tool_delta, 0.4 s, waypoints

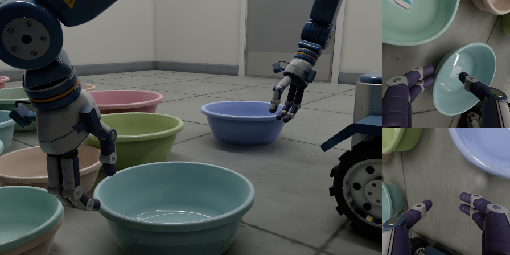R 236 189 983, -44 87 -23, 56 46 69, 50, tips 0 -35 145, 12 33 146, -12 33 146. L -133 199 497, 17 90 41, 33 -44 83, 45, tips 0 32 146, 12 -31 147, -12 -31 147. Camera 330, 0 23 97, 100 0 0

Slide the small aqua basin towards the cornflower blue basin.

R500500500500500500499t500500499i500500500m500500500 L453471489498492517501t500501500i500500500m500500500
